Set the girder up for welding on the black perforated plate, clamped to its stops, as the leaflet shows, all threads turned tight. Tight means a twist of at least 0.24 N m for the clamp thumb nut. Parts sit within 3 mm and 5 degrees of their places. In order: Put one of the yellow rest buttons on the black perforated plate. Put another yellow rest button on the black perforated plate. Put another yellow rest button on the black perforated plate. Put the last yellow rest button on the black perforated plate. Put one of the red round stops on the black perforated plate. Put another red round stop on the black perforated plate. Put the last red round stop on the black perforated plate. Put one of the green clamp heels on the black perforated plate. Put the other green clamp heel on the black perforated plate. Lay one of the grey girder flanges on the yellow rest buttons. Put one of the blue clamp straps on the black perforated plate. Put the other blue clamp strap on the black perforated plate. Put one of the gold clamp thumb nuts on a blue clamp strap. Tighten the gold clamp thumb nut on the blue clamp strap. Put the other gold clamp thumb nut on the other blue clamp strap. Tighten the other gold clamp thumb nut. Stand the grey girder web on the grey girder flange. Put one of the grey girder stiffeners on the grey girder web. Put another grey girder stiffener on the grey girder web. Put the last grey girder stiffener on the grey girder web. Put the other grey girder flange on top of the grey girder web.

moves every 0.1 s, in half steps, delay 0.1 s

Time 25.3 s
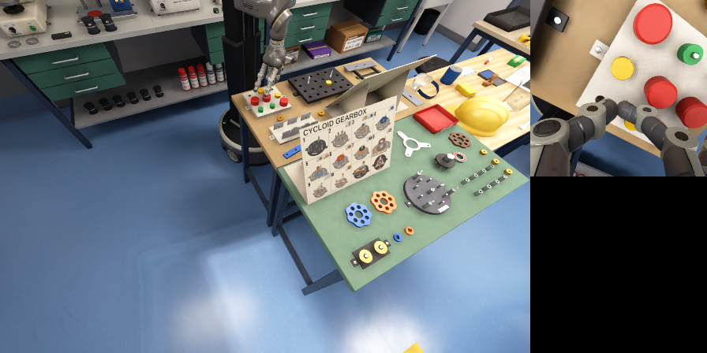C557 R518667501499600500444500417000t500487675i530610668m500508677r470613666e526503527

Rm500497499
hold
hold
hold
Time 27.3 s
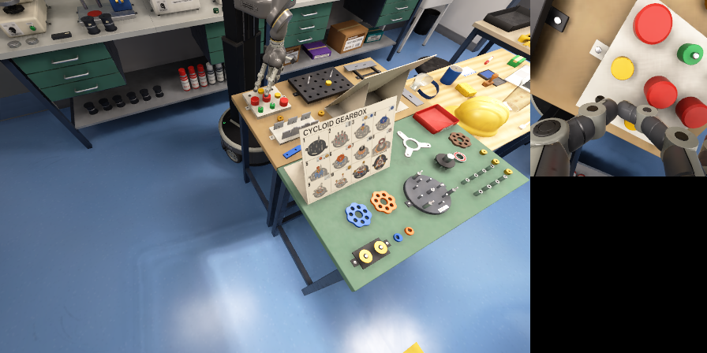C557 R518667501499600500444500417000t500487675i530610668m500508678r470613666e526503527

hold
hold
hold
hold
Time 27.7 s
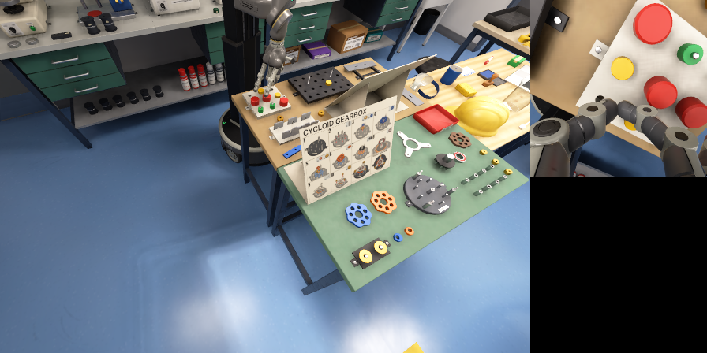C557 R518667501499600500444500417000t500487675i530610668m500508678r470613666e526503527

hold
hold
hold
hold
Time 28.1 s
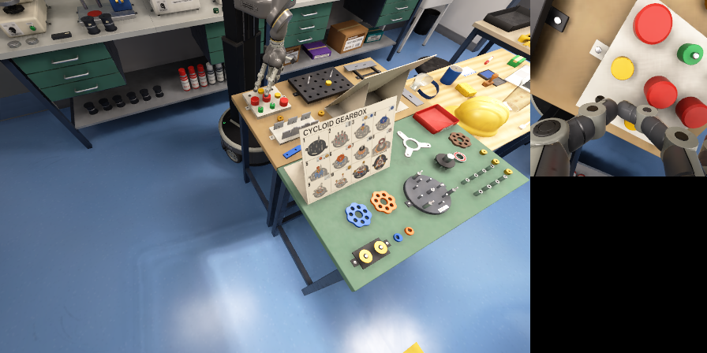C557 R518667501499600500444500417000t500487675i530610668m500508678r470613666e526503527

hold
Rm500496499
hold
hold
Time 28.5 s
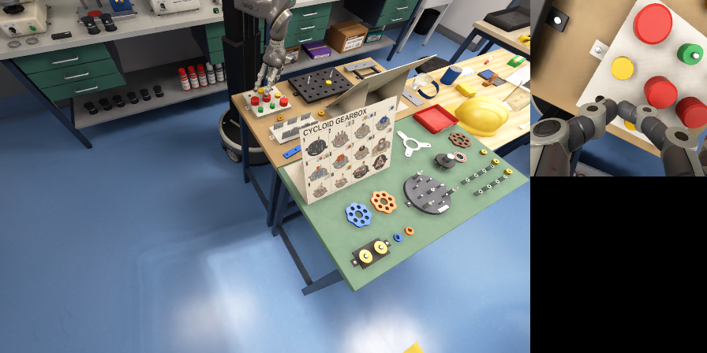C557 R518667501499600500444500417000t500487675i530610668m500507678r470613666e526503527

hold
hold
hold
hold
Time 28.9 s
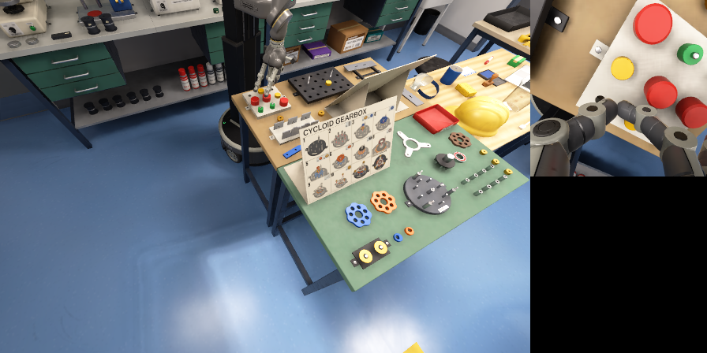C557 R518667501499600500444500417000t500487675i530610668m500507678r470613666e526503527

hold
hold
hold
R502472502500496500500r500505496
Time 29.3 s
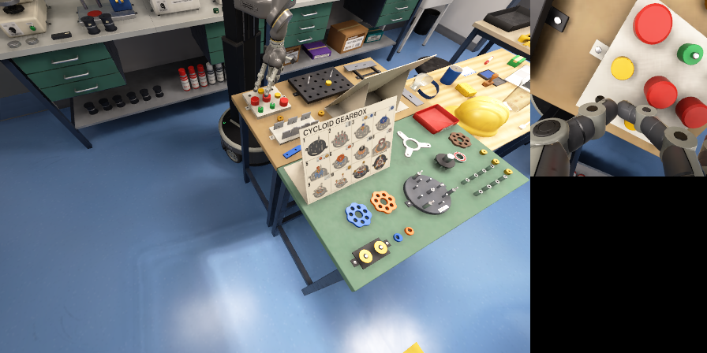C557 R518667501499600500444500417000t500487675i530610668m500507678r470613666e526503527

R507442503500490500500t500495500i500503498m500505500
R522420508500468500500t500479502i500509494m500523502r500505496
R537412511500442500500t500469501i500513490m500535501r500505496
R548426515500424502500t500469500i500511491m500533500r500505496
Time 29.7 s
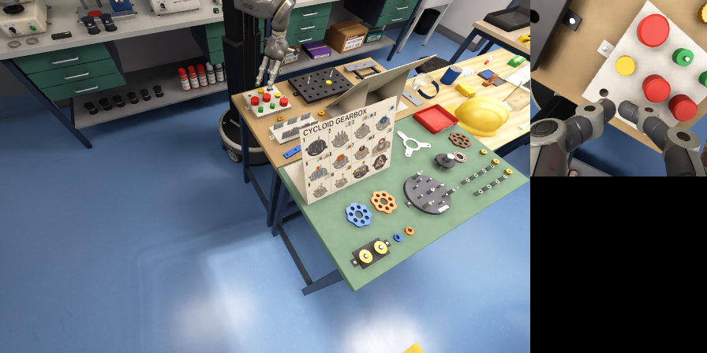C557 R520656501500600500454500411009t500481676i530614666m500514678r470615665e528496538

R553450518500414502500t500480499r500505496
R556472517502410502500r500505496
R556484517502408502500r500505495
R556492515502408500500t500499500r500504496
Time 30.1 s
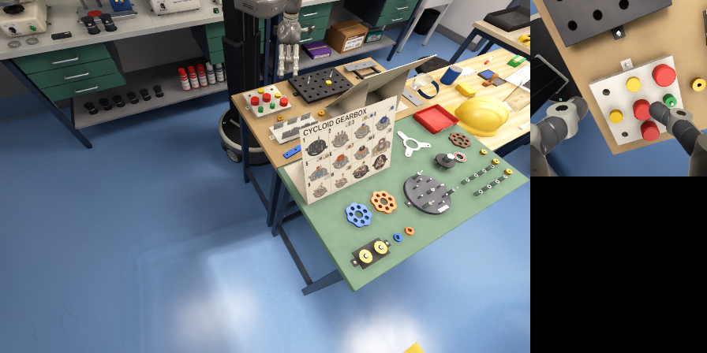C557 R533644506499600499524499403071t500452676i530625657m500546678r470621661e526488553

R556496517502410500500m500499500r500505496
R556500517502412500500t500501500
R556500517500412500500r500504496
R556500517500412500500r500501499
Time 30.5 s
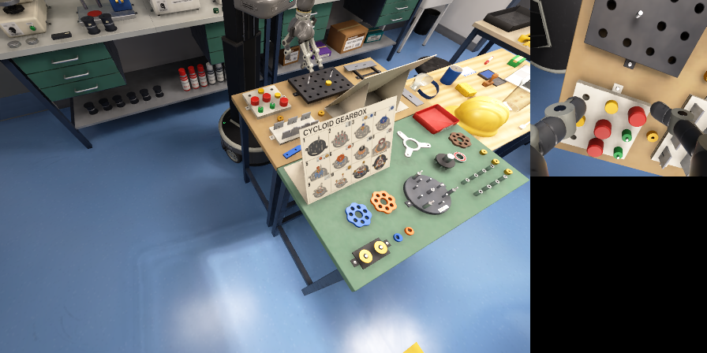C557 R545643509499600500581500441071t500452676i530625657m500546678r470624657e526488554

R556500517502410500500
R556500517502410500500
R556500517502412498500
R556500517502412498500
